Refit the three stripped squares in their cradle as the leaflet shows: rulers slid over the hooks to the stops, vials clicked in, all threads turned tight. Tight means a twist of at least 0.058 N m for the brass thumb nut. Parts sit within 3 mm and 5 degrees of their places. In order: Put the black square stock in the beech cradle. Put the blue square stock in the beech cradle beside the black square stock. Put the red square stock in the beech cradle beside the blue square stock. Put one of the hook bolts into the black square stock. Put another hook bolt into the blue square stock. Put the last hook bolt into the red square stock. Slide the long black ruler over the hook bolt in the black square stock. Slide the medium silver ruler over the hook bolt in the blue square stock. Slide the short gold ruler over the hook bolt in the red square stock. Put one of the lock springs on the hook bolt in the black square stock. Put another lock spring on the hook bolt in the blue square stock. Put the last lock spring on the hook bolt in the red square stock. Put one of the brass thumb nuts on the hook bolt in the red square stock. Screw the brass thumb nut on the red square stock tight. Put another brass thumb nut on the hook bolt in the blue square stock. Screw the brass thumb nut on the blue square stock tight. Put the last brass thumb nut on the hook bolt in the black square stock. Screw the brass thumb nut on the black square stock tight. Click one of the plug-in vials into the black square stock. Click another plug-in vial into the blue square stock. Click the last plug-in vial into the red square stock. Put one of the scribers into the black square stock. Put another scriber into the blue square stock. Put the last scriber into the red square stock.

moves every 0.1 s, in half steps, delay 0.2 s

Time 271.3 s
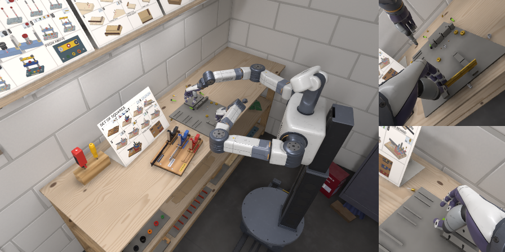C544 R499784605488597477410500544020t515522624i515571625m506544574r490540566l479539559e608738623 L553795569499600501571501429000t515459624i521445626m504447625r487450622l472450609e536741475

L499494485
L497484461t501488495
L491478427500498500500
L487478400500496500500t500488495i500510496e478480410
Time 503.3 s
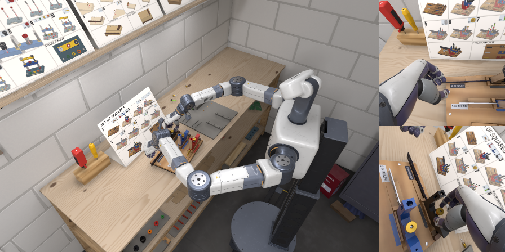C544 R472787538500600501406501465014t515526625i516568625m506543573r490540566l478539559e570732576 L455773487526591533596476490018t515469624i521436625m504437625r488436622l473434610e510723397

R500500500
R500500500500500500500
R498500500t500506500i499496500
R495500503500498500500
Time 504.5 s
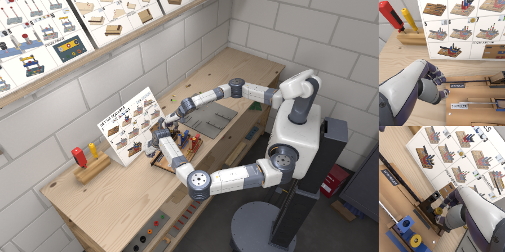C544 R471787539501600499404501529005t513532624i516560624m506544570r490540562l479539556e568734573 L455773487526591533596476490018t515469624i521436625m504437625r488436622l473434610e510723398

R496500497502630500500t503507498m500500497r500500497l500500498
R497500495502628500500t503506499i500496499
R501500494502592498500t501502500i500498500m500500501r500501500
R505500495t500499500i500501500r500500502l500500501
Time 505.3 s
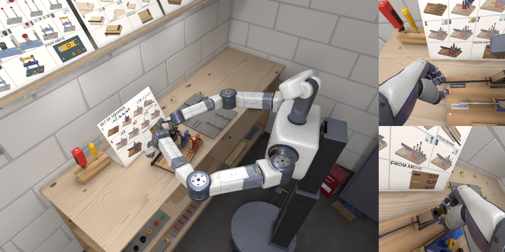C544 R471787538500600500453500588009t512529624i515564625m506544568r491540561l479539554e557734555 L454773487526591533596476490018t515469624i521436625m504437625r488436622l473434610e510723397

R502500500500374500500t500499500m500500501l501500501
R500500500498382500500t501498500i500502500m500500502r500500502l500500502e548488568
R498500500498392500500m500500502l500500503
R498498502498404502500m500500502r500500502
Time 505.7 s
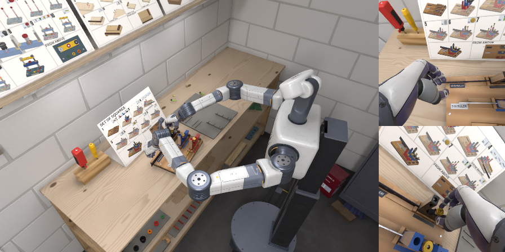C544 R472787538501600501403501525011t513528624i516564625m507544569r491540561l479539555e568733573 L455773487526591533596476490018t515469624i521436625m504437625r488436622l473434610e510723397

R500498502498412502500t501499501i499502501m500500502r500500502l500500502e510504512
R498498502498426502500t502504501i500498501m500500504r499500503l500500502
R493498503500454502500i500496500l500500502
R493500503500494502500t501503499
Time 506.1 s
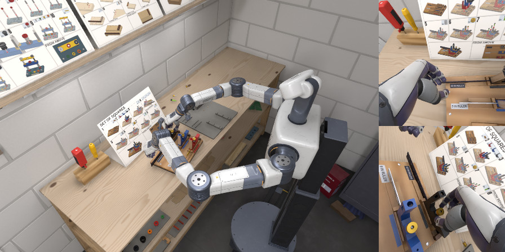C544 R472787538501600501406501466012t514527624i515566626m507544572r490540564l479539558e571733576 L455773487526591533596476490018t515469624i521436625m504437625r488436622l473434610e510723397

R495500503500538500500t501508498i501492498m500500498r500501499l500500499
R498500502498568500500m500500497r500500497l501500497
R500500500500586500500t500505499i500496499m500500497
R500500498500596500500t501506499m500500497r500500497l501501497
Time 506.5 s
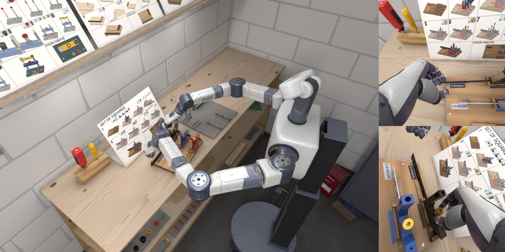C544 R471787539501600500402501481006t515531624i516561625m507544572r490540564l479539558e570733576 L455773487526591533596476490018t515469624i521436625m504437625r488436622l473434610e510723398

R498500498502604500500i500495499m500500497r500500497
R498500498502614500500t502507498m500500497l500500498
R498500498502624500500t502508498i501494498m500500497r500501497l500500498
R498500498502630500500t503506498i501495498m500500497l500500498
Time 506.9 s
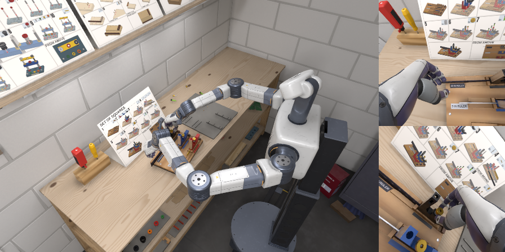C544 R471787539500600500412501547006t514531624i515561625m507544569r490540561l479540555e565732570 L455773487526591533596476490018t515469624i521436625m504437625r488436622l473434610e510723398

R498500498502628500500t502505499i501496499e438500374
R503500496502594498500t501502500i500499500m500500501r500500501l501500500
R507500495t500499500i499501500l500500501
R507500497500474498500t500497500i499502500r500499501
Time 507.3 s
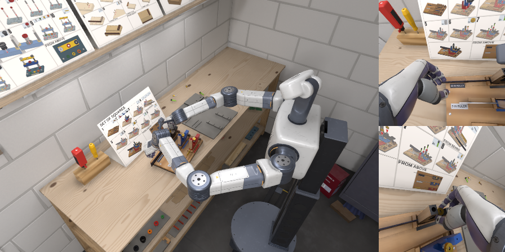C544 R471787538499600500471500596006t514531624i516562625m507544566r490541559l479540553e554733549 L454773487526591533596476490018t515469624i521436625m504437625r488436622l473434610e510723398

R504500501500414500500t500495500i500504500
R503500505500378500500t500497500e557498619
R504502503500370500500t501498500i500503500m500500502r500500502l500500502
R502500500500376500500l500500503e557494588
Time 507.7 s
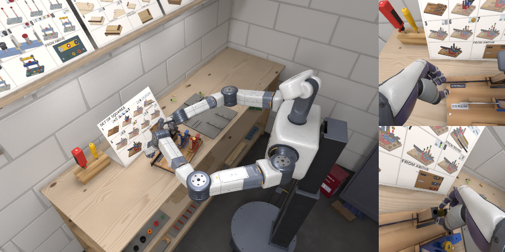C544 R472787538500600500436500577013t514527624i515566625m507544568r490540560l478540554e560733561 L455773487526591533596476490018t515469624i521436625m504437625r488436622l473434610e510723397

R500502498498382500500m499500502r500500502e548490568
R500498500498392500500m499500502r500500502
R500498500498402502500m500500502r500500502l501500502
R500498502500410502500m500500502r500500502
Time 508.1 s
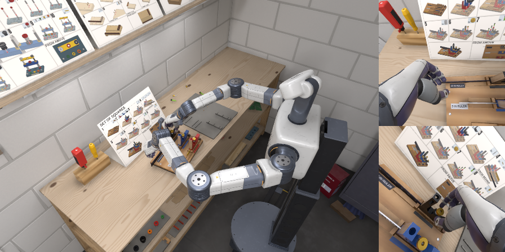C544 R472787538501600500400501509014t515527624i515567625m506544570r490540563l478540557e569732575 L455773487526591533596476490018t515469624i521436625m504437625r488436622l473434610e510723397

R498500502500426502500t500504500i500495500m500500504r500500503l501499502e502506500
R493500503498454502500
R491498502498492502500t500504500m500500502
R496500501500536500500t500503499i500496499e500500500
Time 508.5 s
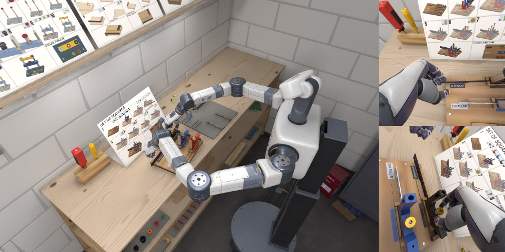C544 R472787538500600500408500461009t515529624i515564626m506544574r490540566l479539559e570733576 L454773487526591533596476490018t515469624i521436625m504437625r488436622l473434610e510723397

R498500502500568500500t501507498i501493498m500500497r500500497l500500498
R500500500500586500500t501508498i501493498l501500497
R498500498500596500500m500500497r500500497
R499500496500606500500t502507499m500500497r500500497l501500497
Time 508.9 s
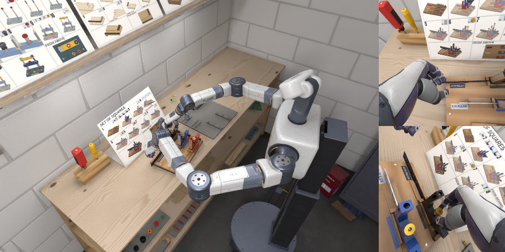C544 R471787539500600500400500495005t514531624i516559625m506544572r490540564l479539558e570732576 L455773487526591533596476490018t515469624i521436625m504437625r488436622l473434610e510722398

R497500495500616500500m500500497r500500497e453496438
R497500495502624500500t504508498m500500497r500500497l500500498
R497498495502630500500m500500497r500500497l500500498
R497500495502628500500t504506499
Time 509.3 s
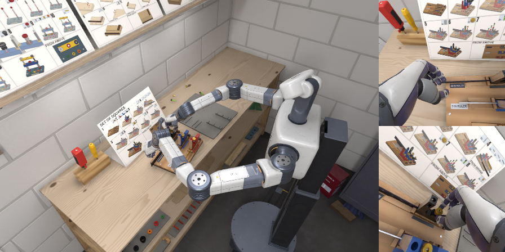C544 R471787539500600499424501564004t513532624i516559625m506544569r491540560l479539555e562732566 L455773487526591533597476490018t515469624i521436625m504437625r488436622l473434610e510723398

R501500494502594500500t501502500i500498499m500500501r500501500l501500500
R505500493502544498500t500499500i500500499r500500502l500500501e479494449
R505502495502474498500t500496500i500502500e511492529
R502500498500416500500t500495500i500502500l500500501
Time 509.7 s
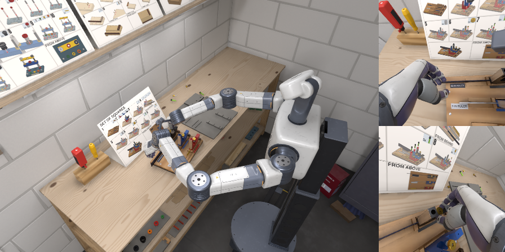C544 R472787538500600500475500597005t512533624i515562625m507544568r491540560l479539554e554733548 L454773487526591533596476490018t515469624i521436625m504437625r488436622l473434610e510723398

R502500500500380500500t500496500
R502498502500372500500e565496610
R502500500500376500500t502499500i500502500m500500502r500500502l500500502
R500500500498384500500i500503500r499501504l500500503e550490569
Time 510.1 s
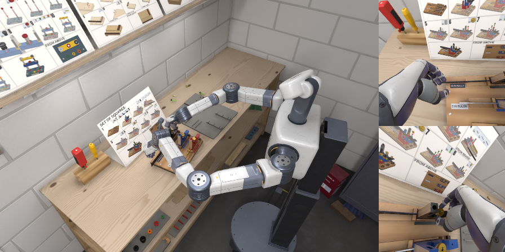C544 R472787538501600500420500560011t512528624i516564625m507544569r491539561l479539555e563732566 L455773487526591533596476490018t515469624i521436625m504437625r488436622l473434610e510723397

R498500500498392502500t502499501m500500502e536488548
R498498502498402502500m500500502r500500502l500500502
R500498502498412502500m500500502r500500502l500500502
R497498504498426502500t501505500i500497501m500500503
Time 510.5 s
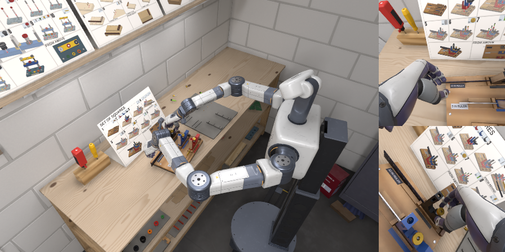C544 R472787538501600501400501492014t514527624i516567625m507544571r490540564l479539558e570730576 L455773487526591533596476490018t515469624i521436625m504437625r488436622l473434610e510722397

R493500505498456502500
R493500503500492502500i500496500
R496502501500536500500t500504499i500497499e502506500
R498500500500566500500t501508498i501493498m500500497r500501498l501500498e504510501
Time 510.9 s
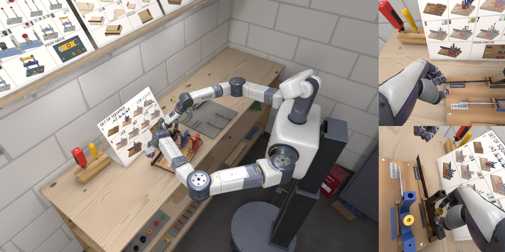C544 R471787538500600500408500461009t515530625i516564626m507544574r490540566l478539559e570732576 L454773487526591533596476490018t515469624i521436625m504437625r488436622l473434610e510722398

R500500500500584500500t501509498i501493498r500500497
R498500498500594500500m500500497r500500497l501501497
R496500497500604500500t502509498m500500497r500500497
R496500497502614500500m500500497r500500497l501500498
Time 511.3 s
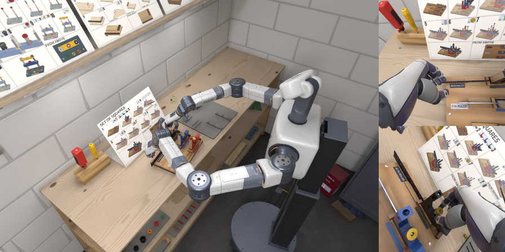C544 R471787539501600500400501510006t514532624i516561625m507544571r490540563l479539557e569734575 L455773487526591533596476490018t515469624i521436625m504437625r488436622l473434610e510723398

R496500497502624500500m500500497r500500497l500500498
R498500498502630500500m500500497r500500497l500500498e437500394
R498500498502632500500t503507498
R501500496502598498500t502503499i500497499m499500500r500501500
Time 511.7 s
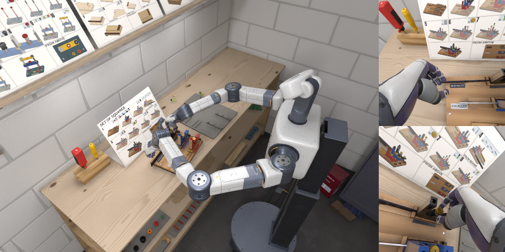C544 R471787539500600499437501578005t513532624i516561625m507544567r490540560l479540554e560735561 L455773487526591533597476490018t515469624i521436625m504437625r488436622l473434610e510723398

R505500495502552498500t500499500i500501500m500500502r500500502l500500501
R506500499502482500500t500497500i500502500
R504500501502422500500t500495500i500503500e538498587
R503500505500382500500i500503500
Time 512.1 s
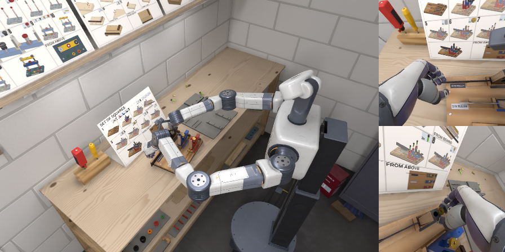C544 R471787537500600500470500596008t513531624i516563625m507544568r490540561l479540555e555735549 L454773487526591533596476490018t515469624i521436625m504437625r488436622l473434610e510723397

R502500502500370500500i500501500
R502500500500372500500t501499500i500501500m500500502r500500502l500500502e560498593
R500498498500382500500t502499500m500499503e550488571
R500498500498392502500i499501500m499499504r500500503e537482552
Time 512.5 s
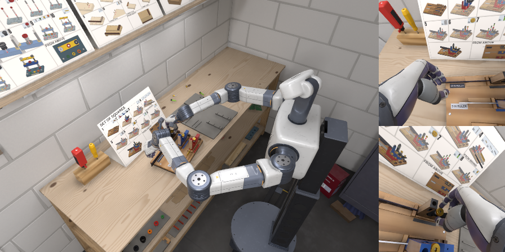C544 R472787538501600500411501545013t513527624i516565625m507544569r490540561l478540555e566734570 L455773487526591533596476490018t515469624i521436625m504437625r488436622l473434610e510723398

R498498500498402502500i499501500l500500502
R497498504498410502500m500500502r500500502
R498498502498424502500m500500502r500500502
R500498502498454502500l501500501
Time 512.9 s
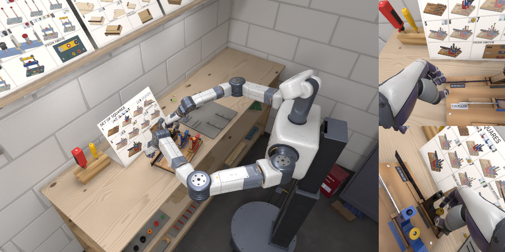C544 R472787538501600501402501479013t514526624i515567625m506543573r490540564l478540558e570733576 L455773487526591533596476490018t515469624i521436625m504437625r488436622l473434610e510723397

R500500500500482502500
R500500500
Rl500499501
Rt501501500i500499500
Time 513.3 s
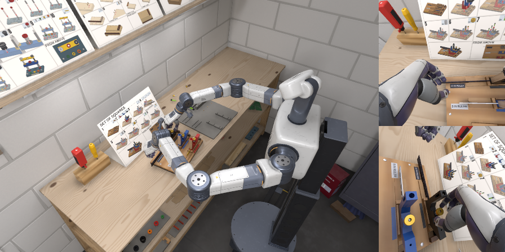C544 R472787538500600500408500460013t514526624i515567625m506543574r490540566l479540559e571734576 L454773487526591533596476490018t515469624i521436625m504437625r488436622l473434610e510723397

R498500502t501504500i500496500
R493502503
R493502503500520500500t500503500i500496500
R498502502500552500500t500501500i500499500
R500500500500576500500t500505499i500496499m500501498r500500498l500501498
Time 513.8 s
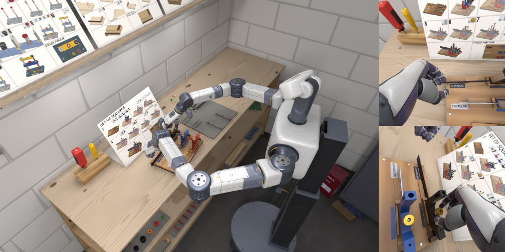C544 R471787538500600500408500461009t515529624i515564625m506543574r490540566l479539560e570734576 L455773487526591533596476490018t515469624i521436625m504437625r488436622l473434610e510723398

R500498498500590500500t501507498i501494498m500500497r500500497l501500497
R498498498500600500500m500500497l501500497
R499500496500608500500t502507499i501495499m500500497r500500497l501501497
R497498495500618500500m500500497r500500497l501500497
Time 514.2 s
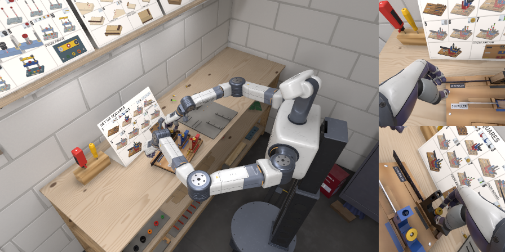C544 R471787539500600500401501510005t514531624i516560624m506543572r490540564l479539557e568732574 L455773487526591533596476490018t515469624i521436625m504437625r488436622l473434610e510723398

R497498495502626500500m500500497r500500497l500500498
R497500495502630500500m500500497r500500497l500500498
R499500494502618498500t503504499i500497499m500500499r500500499e444496377
R503500493502574498500t502501500i500499500m500500501r500500501l500500501
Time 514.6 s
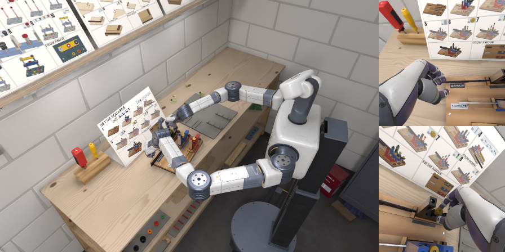C544 R471787539500600499438500578005t512532624i516560625m506544568r491540560l479539554e558734558 L455773487526591533597476490018t515469624i521436625m504437625r488436622l473434610e510723398

R505500493502516498500t501498500i500502500m500500502
R505502497500448498500t501496500i500503500
R502502500500398500500t501496500
R503500505500374500500e559494617
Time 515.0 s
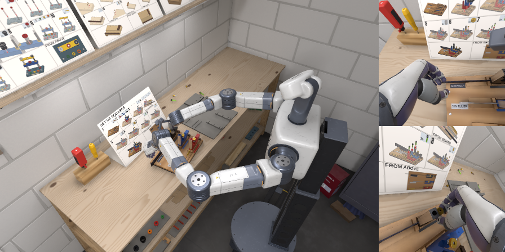C544 R472787538500600500471500596007t512531624i516563625m507544569r491540561l479539555e555733552 L454773487526591533596476490018t515469624i521436625m504437625r488436622l473434610e510723397

R504500503500370500500
R502498500500376500500t501499500i500502500m500500502r500500502l500500502
R500500498498386500500t502499500m500499503r499501503l500500503e544492559
R498500500498398500500i499502500m500499503r499501503
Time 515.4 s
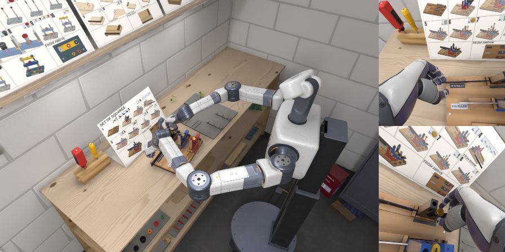C544 R472787538500600501411500545011t513528624i516564625m507544569r491540561l479539555e567733572 L455773487526591533597476490018t515469624i521436625m504437625r488436622l473434610e510723397

R498498502498408502500m500500502r500500502l500500502
R498498502498414502500t501501500i499499500m500501502r500500503l500500502
R497498504498436502500t501504500i500496500r500500502
R493500505
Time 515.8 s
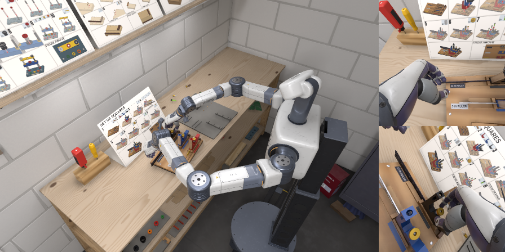C544 R472787538501600500402501480013t514527624i515566625m507543573r490540564l478539558e571733576 L455773487526591533596476490018t515469624i521436625m504437625r488436622l473434610e510723397

R493500503500512500500
R496500501500552500500t500501500
R500498498500576500500t501505499i501495499m500500498r500500498l501500499
R500500498500590502500t501507498i501493498m500500497r500500497l501500497
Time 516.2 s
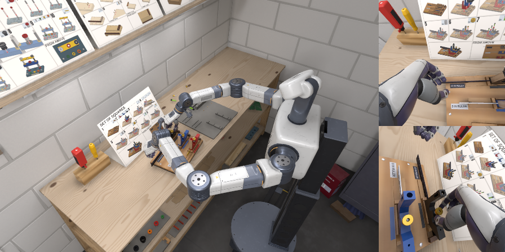C544 R471787539501600500406501467009t515529624i515563625m507544574r490540566l478539559e570733576 L454773487526591533596476490018t515469624i521436625m504437625r488436622l473434610e510723398

R498500498500600500500t501508498i501493498m500500497r500500497
R496500497500610500500m500500497r500500497l501500497
R496498497502620500500t503507499m500500497r500500497
R497498495502626500500t505507499i500497499m500500497r500500497l500500498e439500405
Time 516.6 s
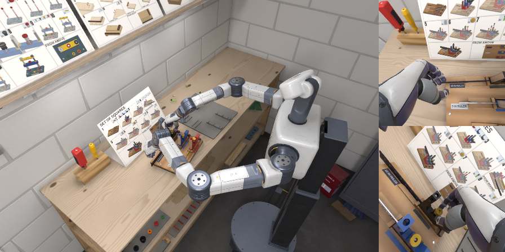C544 R471787539501600499404501527005t512531623i516559624m507544571r490540563l479540557e567732572 L455773487526591533596476490018t515469624i521436625m504437625r488436622l473434610e510723398

R497500493502630500500t506507499m500500497r500500497l500500498
R499500494502616500500t504504499i500497499m500500499r500500499
R503500493502574500500t501500500i500499500m500500501r500500501l500500501
R505500493502518498500t501498500i500500499m500500502
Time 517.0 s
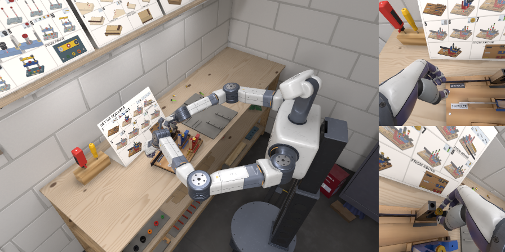C544 R471787539500600499455501589004t511532623i516559624m507544567r490540559l479540554e556733552 L455773487526591533597476490018t515469624i521436625m504437625r488436622l473434610e510723398

R503500496502450498500t501496500i500502499e522496553
R502500500500400500500
R504500503500374500500t500498500e559492617
R504500501498372500500
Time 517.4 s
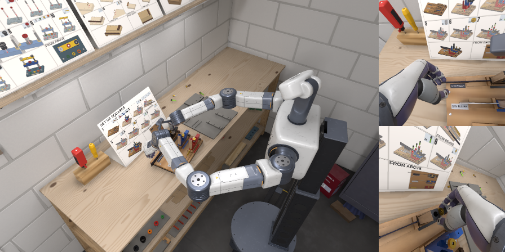C544 R471787538500600500455500589009t511529623i516562624m507544569r490540561l479540555e558733558 L454773487526591533596476490018t515469624i521436625m504437625r488436622l473434610e510723397

R500500500500378500500t501500500i500501500m500500501r500500501l501500501
R498500500498386500500t501500500e546490560
R500500500498396502500
R500496502498408502500
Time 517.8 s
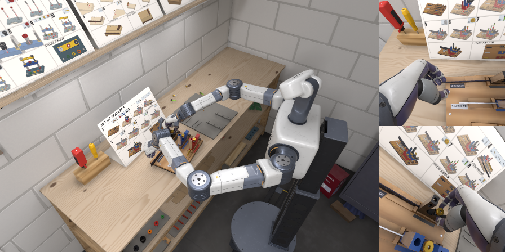C544 R472787538501600501404501527011t511528623i516563624m507544569r490540561l479540556e568732574 L455773487526591533596476490018t515469624i521436625m504437625r488436622l473434610e510723397

R499498504498416502500t503501501i499503502m499499505r500500504l500499504
R495498503498438502500t503503501i499500502
R493500505500468502500t503504501i500498501
R494500501500510500500t501503500i500496499m500501500
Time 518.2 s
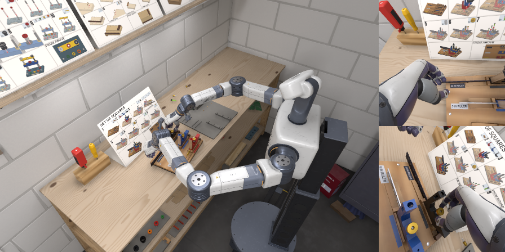C544 R472787538500600500406501467011t513528624i515566625m506543573r491540564l479539558e570733576 L455773487526591533596476490018t515469624i521436625m504437625r488436622l473434610e510723397

R496500501500550500500t501507498i501493498m500501498r500500498l500501498e502506500
R500500500500574500500t500502500i500499500m500501500r499500500l500501500
R500500500500588500500m500500501
R498500500500598500500t502505499i500496499m500499500l501500500
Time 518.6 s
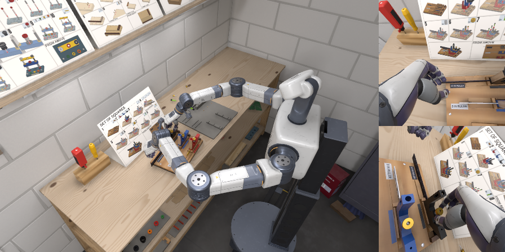C544 R471787538501600500402501479006t514531624i516561625m506544573r490540565l479539559e570734576 L455773487526591533596476490018t515469624i521436625m504437625r488436622l473434610e510723398

R496500497502608500500t502509498i501493498m500500497r500500497l500500497
R496500497502618500500t502501499i500501500m500500501r500500501l500499500
R497498495502626500500t503500500m500500502
R497500495502630500500t505500500m500500502r500500502l500500502
